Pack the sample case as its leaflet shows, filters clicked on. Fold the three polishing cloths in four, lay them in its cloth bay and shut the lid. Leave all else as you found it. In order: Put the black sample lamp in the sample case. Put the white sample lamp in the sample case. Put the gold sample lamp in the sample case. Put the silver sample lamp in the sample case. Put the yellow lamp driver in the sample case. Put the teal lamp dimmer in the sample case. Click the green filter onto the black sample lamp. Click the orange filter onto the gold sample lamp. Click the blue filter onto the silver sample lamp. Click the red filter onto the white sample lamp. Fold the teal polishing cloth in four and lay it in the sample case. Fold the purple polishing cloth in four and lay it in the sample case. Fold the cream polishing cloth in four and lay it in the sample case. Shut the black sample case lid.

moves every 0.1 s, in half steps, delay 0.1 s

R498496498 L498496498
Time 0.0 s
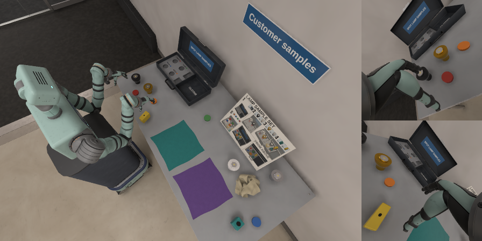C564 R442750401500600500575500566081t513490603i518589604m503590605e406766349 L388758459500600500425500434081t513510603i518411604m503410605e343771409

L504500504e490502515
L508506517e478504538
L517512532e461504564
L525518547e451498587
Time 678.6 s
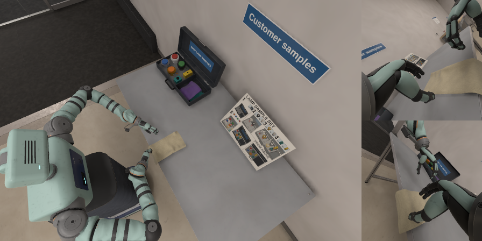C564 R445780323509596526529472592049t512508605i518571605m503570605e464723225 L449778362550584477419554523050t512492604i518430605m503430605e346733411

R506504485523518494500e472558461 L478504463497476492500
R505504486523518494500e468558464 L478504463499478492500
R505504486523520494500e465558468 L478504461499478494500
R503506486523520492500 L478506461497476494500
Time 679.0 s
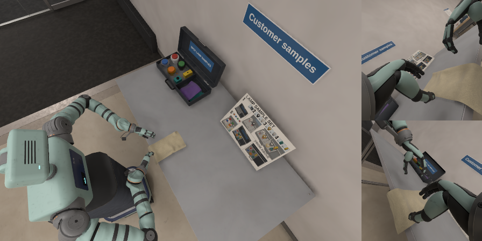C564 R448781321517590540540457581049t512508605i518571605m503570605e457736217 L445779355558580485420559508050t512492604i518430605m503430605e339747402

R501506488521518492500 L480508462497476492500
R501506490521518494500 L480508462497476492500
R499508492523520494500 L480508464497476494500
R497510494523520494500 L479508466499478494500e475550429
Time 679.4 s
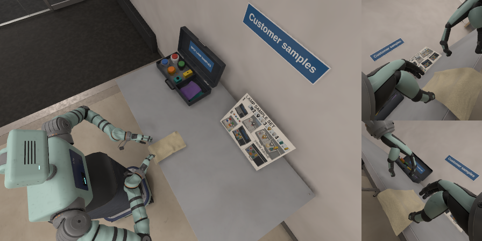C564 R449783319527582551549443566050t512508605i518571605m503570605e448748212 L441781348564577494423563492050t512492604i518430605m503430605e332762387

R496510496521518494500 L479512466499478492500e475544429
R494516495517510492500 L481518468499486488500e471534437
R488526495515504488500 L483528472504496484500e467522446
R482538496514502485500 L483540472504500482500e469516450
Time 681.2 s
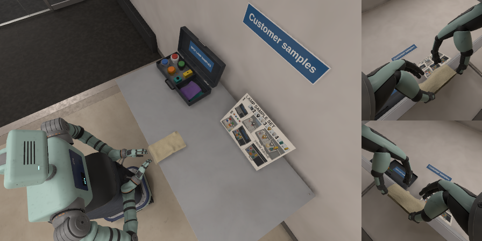C564 R442799317545559567542420543050t512508605i518571605m503570605e431763212 L433800334581559505442580485050t512492604i518430605m503430605e323773365

hold
hold
R498498500502502498500t500499500i500501500m501502500 L498498500502500498500t500501500i500498500m500498500
R498500500502502496500t500497500i500503500m501503500 L498500500502500496500t500502500i500497500m500497500
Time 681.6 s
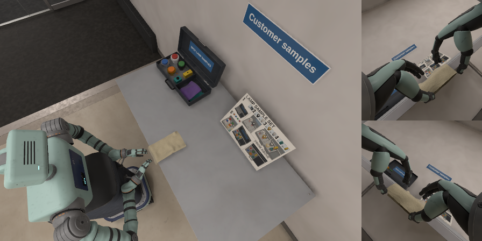C564 R442800317545559567542420542050t512508605i518571605m503570605e431764212 L433800334581559505442580485050t512492604i518430605m503429605e323773365

R500504500505500494500t500496500m500504500 L500504500501500494500t500503500i500497500m500496500
R502506500507500493500 L502506500501500492500m500498500
R502508500507500491500t500496500i500504500m500504500 L502508502503500490500t500504500i500496500m500496500
R502508502509500491500 L502508502503500488500t500503500i500498500m500498500
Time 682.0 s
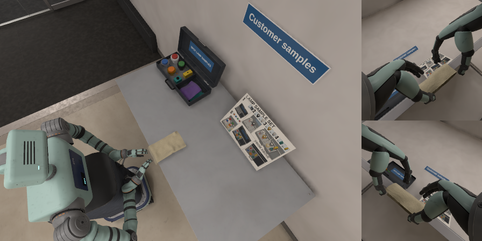C564 R443801318549553569538416538057t512504605i518574606m503575605e430765214 L433801334584554506447584487056t512495604i518426606m503426605e325773365

R504506504509500493500t500495500i500505500m500505500 L504506502503500488500t500505500i500495500m500495500
R504506504507500493500i500503500m500503500 L506506505503502490500t500503500i500498500m500498500
R506506505507500493500t500495500i500505500m500505500 L506506505503502490500t500506500i500494500m500495500
R506506505507500493500i500503500m500503500 L506506505503500490500t500503500i500498500m500498500
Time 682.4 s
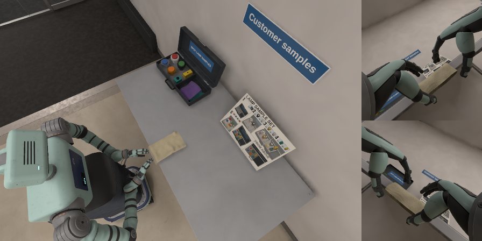C564 R444803319551546572533412533067t512499605i518579606m503579605e428767217 L435803335588546507454588489065t512500604i518422606m503422605e328774366

R510504505507500493500t500495500i500505500m500505500 L510504505503500490500t500506500i500494500m500494500
R511504507507500495500 L514504505503500492500t500502500i500498500m500497500
R515504508507500495500t501495500i500504500m500505500 L515504508501500492500t500505500i500495500m500494500
R517502508505500494500 L515502510501500492500t500503500m500497500
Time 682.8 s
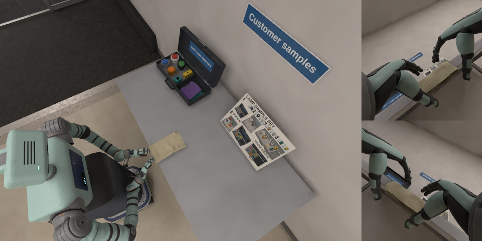C564 R447805321553540575529408528078t512494605i518585605m503584606e427768221 L438805337591540507461591490076t512505604i518417606m503417605e333774365

R517500510504500496500i500502500m500503500 L517502512t500503500i500496500m500496500
R519498510502500496500 L519500512502500496500
R521498510t500499500 L521498512
R521498512502502498500 L521498512
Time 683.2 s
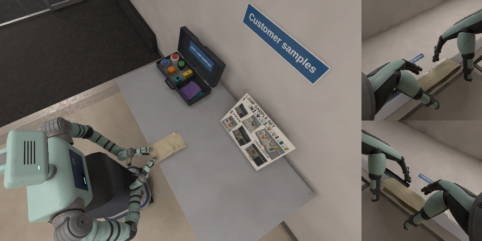C564 R452805323554537575526407527081t513492604i518585605m503587606e428768224 L442805340593537508464593492081t512508604i518414605m503413605e338774366

R523498512 L523498512
R523498512 L523496512500500498500
R523496512 L523496512
R521496510 L519498512
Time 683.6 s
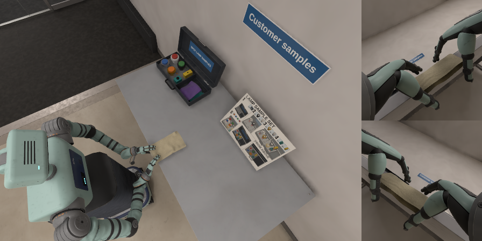C564 R457805326555536575526407526081t513491604i518585606m503587606e430767228 L448805342593536507464593492081t512508604i518414605m503413605e342774367

R515498508 L513498509
R508498505500500498500 L508496505
R502496502
L500498500
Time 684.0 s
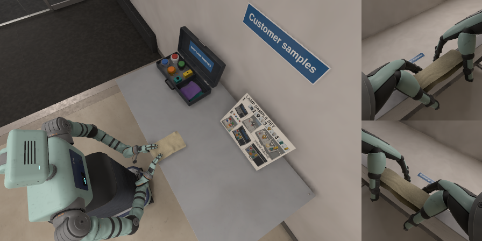C564 R460805327555535575525407525081t513491604i518585606m503587606e430767230 L450805344593536508464593492081t512508604i518414605m503413605e344774367

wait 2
R498496500 L498494498
R498492500 L498490498500498498500
R498488498500498502500 L498488500
R498488498 L498488500
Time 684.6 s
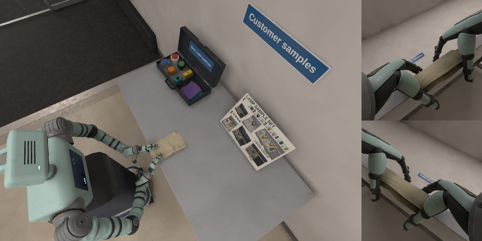C564 R459804328555536575525407526081t513491604i518585606m503587606e431767229 L450804344593536508465593491081t512508604i518414605m503413605e344774367

R498490498 L498488498
R496490498 L496490498
R490490495 L490492495
R486492495 L487492493
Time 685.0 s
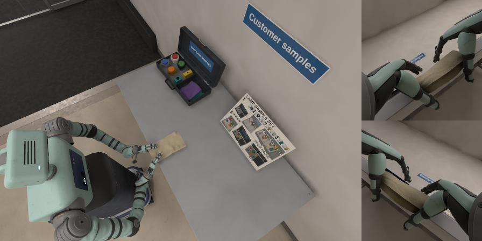C564 R459803327554536576526407526081t513491604i518585606m503587606e431766227 L450803344593536508465593491081t512508604i518414605m503413605e343774367

R487492493 L489492493
R489492493 L489492493
R491492493 L488492495
R490492495e507496495 L490492495
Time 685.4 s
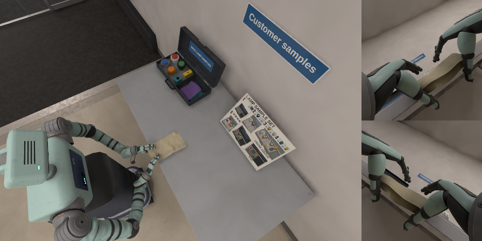C564 R457801326554536576526407526081t513491604i518585606m503587606e431766225 L447802342593536508465593491081t512508604i518414605m503413605e340774367

R488490495e507496495 L491490493
R490490495 L490490495
R490490495 L490488495
R490488495 L490488495
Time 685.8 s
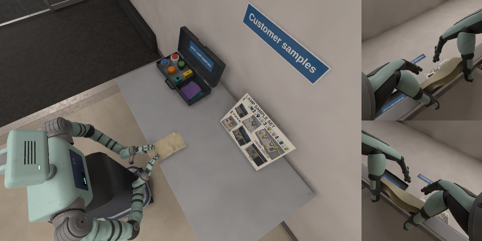C564 R455800325554536576526407526081t513491604i518585606m503587606e432766224 L445800341593536508465593491081t512508604i518414605m503413605e338774368

R492486495 L492488495
R494488495 L492486495
R494488497 L494486497
R494486497 L494486497
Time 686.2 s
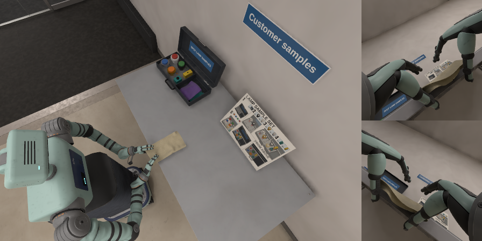C564 R453798324554536576526407526081t513491604i518585606m503587606e432765222 L444798340593536508465593491081t512508604i518414605m503413605e336774368

R494486497 L494488497
R496488498 L496488498
R498492498
R498492498 L498494498
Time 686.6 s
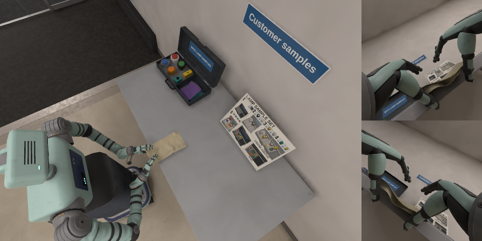C564 R453796323554536576526407526081t513491604i518585606m503587606e432765221 L443796340593536508465593491081t512508604i518414605m503413605e335773368

R498494500
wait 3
Li500499500m501501500
Rt500503501i500501500 L498496500
R498494498t500508502i500497501m500498500 L496494500t500498501i500501500m500502500
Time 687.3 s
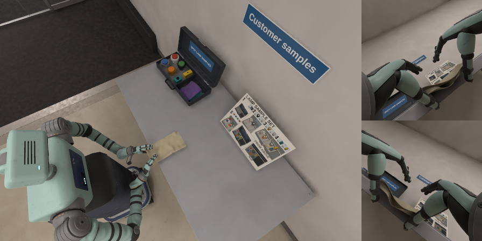C564 R453795324554536576526407526081t513491604i518585606m503587606e432765221 L443795340593536508465593491081t512508604i518414605m503413605e335773368

R496492498t500502501i500499500m500501500 L496492500498500502500t500495501m500501500
R496492498500500502500t500504501i500498501m500498500 L496492502t501490502i500504501m500502500
Rt500499499i500502499 L498492502500500502500t500496500i500503500m500504500
R498494500498500502500t500502500i500500499m500496500 L498492500500500502500t500498501i500503501m500501500
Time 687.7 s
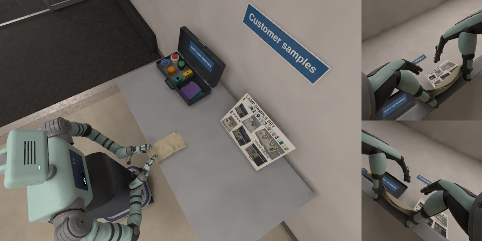C564 R452794323554537576527407526076t513496605i518582606m503586606e433765220 L443794340593537508464593490074t512502605i518416606m504415605e334773369

R498494500t500502499i500499499m500496500 L498494500500500502500t500504499i500500499m500501500
R498494498498500502500t499503500i500496500m500496500 L498496500500500504500t500500499i500503500m500505500
R498494498498500502500t499503500i500496500m500496500 L498496498498500504500m500505500
R498496500496500504500t500504500i500496500m500495500 L498496498498500504500t500496499i500504500m500505500
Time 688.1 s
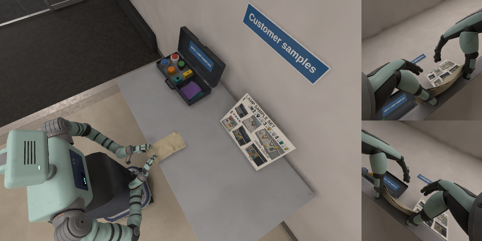C564 R452794323553539575528408528070t513499605i518581606m503582605e433764219 L443794340592539508462592490070t513502606i518420606m504419605e333773369

R500496500496498504500i500496500m500495500 L498496500500500504500t500499499m500505500
R500496500498498504500i500496500m500495500 L498496500499500506500t500496500i500503500m500505500
R498496498498500504500t500503500i500496500m500495500 Lt500495500i500503500m500505500
R498496498496500504500t500503500i500496500m500495500 L498496500500500504500t500495500i500503500m500505500
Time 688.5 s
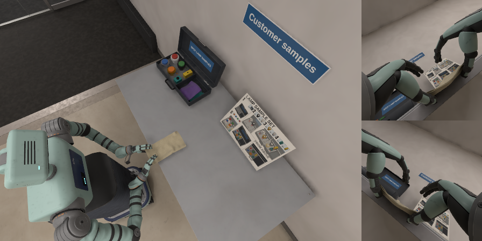C564 R452794323552542574530410530061t513503605i518575606m504576605e434763218 L442794340590543507458590489062t513499605i518423606m504425605e332773369

R498496498496500504500i500496500m500495500 L498496500499500506500t500495500i500503500m500505500
Rt500503500i500496500m500495500 L498496500499500506500t500495500i500505500m500505500
R498498500498500504500t500503500i500496500m500495500 L498496500498500504500t500495500i500503500m500504500
R498498500496500504500t500505500i500496500m500495500 L498498500498500504500t500496500i500505500m500505500
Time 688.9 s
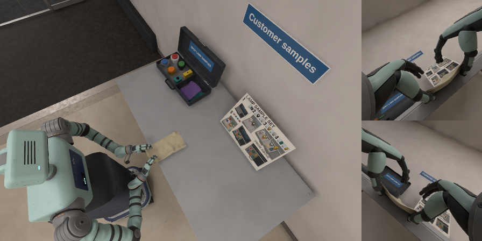C564 R452794323551545573533411533052t513506605i518571606m504570606e434763217 L442794340588546507455588488051t513493605i518428606m504431605e331773369

R498498498496500504500t500503500i500495500m500495500 L498498498500500504500t500496500m500504500
R498496498496500504500t500505500i500495500m500495500 L498498498500500504500t500496500i500506500m500505500
R498498498496500504500i500495500m500496500 L498496500499500506500t500496500m500504500
R498498500498500504500t500506500i500494500m500495500 L498498500499500506500t500496500i500505500m500505500
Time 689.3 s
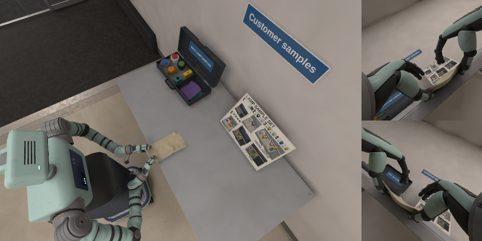C564 R452794323549550571535413536042t513510605i518565606m504564606e435762217 L442794340587549507452587487041t513488605i518433606m504436605e330773369

R498498500498500504500 L496498500500500504500t500496500i500506500
R498498498496500502500t500505500i500494500m500495500 L496498500498500504500t500496500i500506500m500505500
R496498498496500502500t500505500 L496500498498500504500t500496500i500506500
R496500498t500505500i500495500m500495500 L496500498500500504500t500496500i500506500m500505500
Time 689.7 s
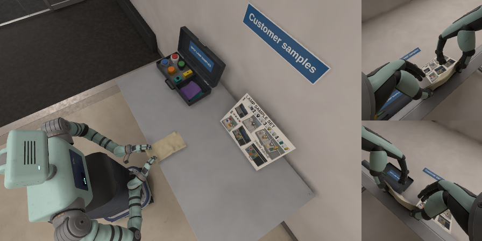C564 R452794323548552570537415538030t513516605i518559606m504559606e435762216 L442794340585552506449585486031t513484605i518440606m504441605e329773368

R498502498498500504500t500505500 L496500500500500504500t500496500
R498502498t499506500i500496500m500496500 L496500500t500495500i500505500m500504500
R496500498498500502500t499506500 L498500498500500502500t500495500
R496500498498500502500t500503499i500497499 L498500498500500504500t500495500m500502500
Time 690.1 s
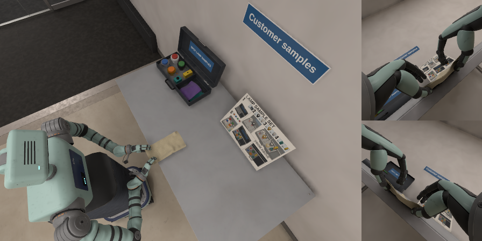C564 R452795322547555569539417539020t513522605i518554606m504554606e435762216 L441795340584554506447583486021t513479605i518446606m504446606e329773368

Rt501508498i500494498m500496499 L496500500t500497500i500502500
R498498498t500503499i500498499m500499499 Lt500495499i500506499m500503499
Rt501508498i500496499m500497499 Lt500498500i500501500m500501500
Rt501511496i500494498m500497498
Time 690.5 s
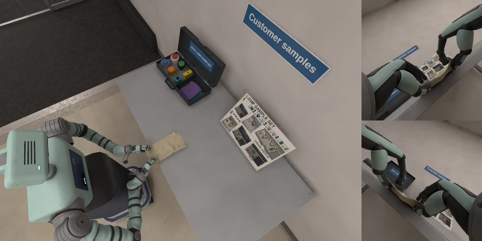C564 R451795322547556569540417540010t513528604i518550604m504551605e435762215 L441795340583556506445582486012t513474604i518450605m504448605e328773368

Rt501513496i500492498m500496499 Li500497500
Rt499495502i500505502m500502501
Rt499491503
Rt499490503i500507502m500504501
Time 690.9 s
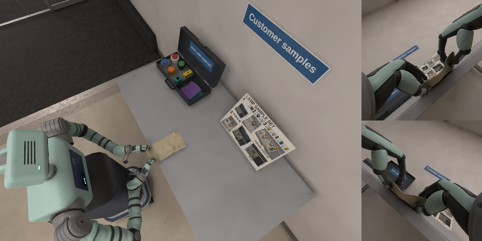C564 R451795322547556569539417540004t513532603i518548605m504550604e435762215 L441795340583556506445582486013t513474605i518448605m504448605e328773368

Rt499496501i500503500
Rt500499500i500501500m500501500
R498498500t500504500i500497500m500499500 Lt500497500i500502500m500502500
R496500500t500506500i500495500m500495500 L498500498t500494500i500505500m500505500
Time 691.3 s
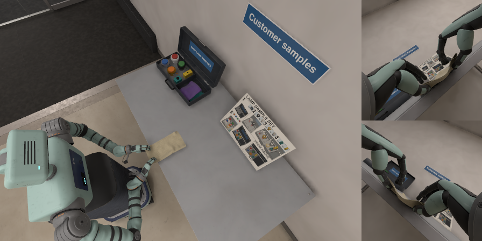C564 R451795322547556569539417540014t513526605i518553606m504552605e435762215 L441795340583556506445583486013t513474605i518448605m504449605e328773368

R496502498i500494500 L496502498i500505500m500505500
R496502498t500505500i500494500m500495500 L496502500t500494500i500506500m500506500
R498502498t500505500i500494500m500495500 L496502500t500495500i500506500m500506500
Rt500505500i500494499m500495500 Lt500495500i500506500m500506500
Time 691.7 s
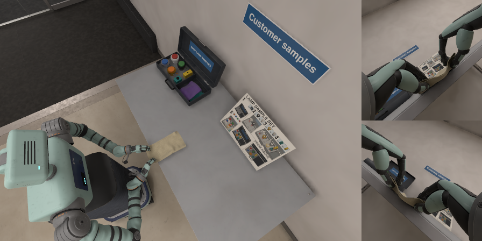C564 R451796322547556569539417540001t513533605i518546606m504547605e435762215 L440796340583556506445583486000t513467605i518454606m504455606e328773368

R498498500t500506500i500493499m500495500 Lt500494500i500507499m500506500
Rt500507499i500493498m500494499 Lt500492499i500507498m500506499
Rt500504499m500494499 Lt500492498i499505498m500503498
Rt500508498i499496499m500498499 Lt501485495i499510496m500507496
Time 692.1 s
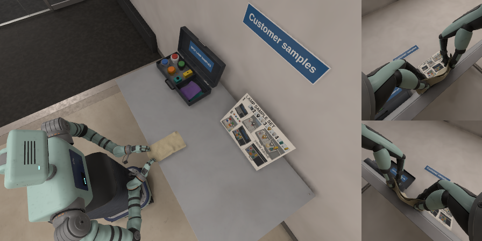C564 R451797322547556569539417540000t512532606i519543606m503543606e435762216 L440796340583556506445583486000t513468606i518457606m504458607e328773368

Rt501515495i498492497m500496497 Lt501477492i498514494m500509495
Rt502522492i498489495m500494496 Lt502475491i498514494m501510496
Rt502524491i498487494
hold
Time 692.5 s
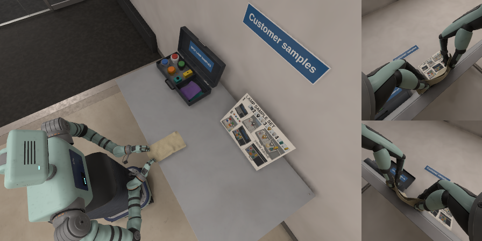C564 R451797322547556569539417540000t512533606i517544606m502543606e435762216 L440796340583556506445583486000t512468606i518459605m505460606e328773368

hold
hold
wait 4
R498494500496502502500 L500494498500498502500
R500488500492504503500 L502488498501496506500
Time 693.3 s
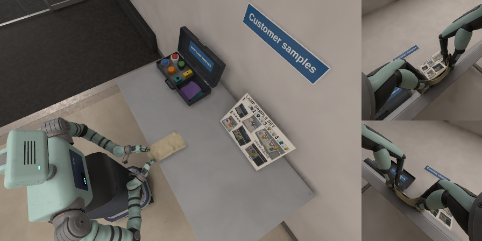C564 R451797322547556568540418540000t511534606i514544606m502542605e435762215 L440796340583556506445582486000t513468606i518459605m506460607e328773367

R502480502490506503500e510492501 L504482500503494512500
R506474505485508504500 L506474503504492515500
R508468505483510506500 L508468505504492517500
R507464507483510506500 L510464505504492519500
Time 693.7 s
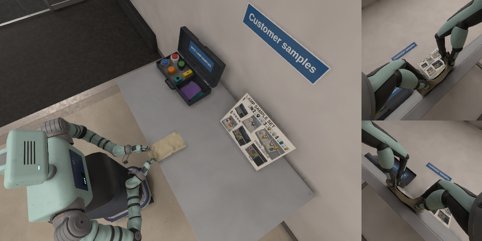C564 R452793322548564560545423546000t511535605i514545606m502542605e437761216 L442793340577563511438577485000t513468606i518459605m506460607e328774364

R509462509483508506500 L510462505504492517500
R511460507485504506500 L512460505502494516500t502475491
R513454507489502509500e527478509 L515454508497498514500
R517450510493500511500 L517450510493502511500
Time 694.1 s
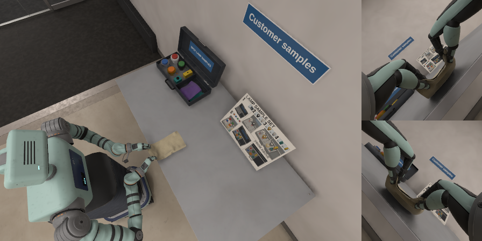C564 R454785324547573550551432552000t511535605i514545606m502542605e440758218 L444785342567573515430569483000t513468606i518459605m506460607e333774365

R521446512495498512500 L519446512493504511500
R523442512495496512500 L521444512493504511500
R523440512495496512500e539462512 L523440514493502511500
R525440513495498512500e541458516 L523440514491502511500
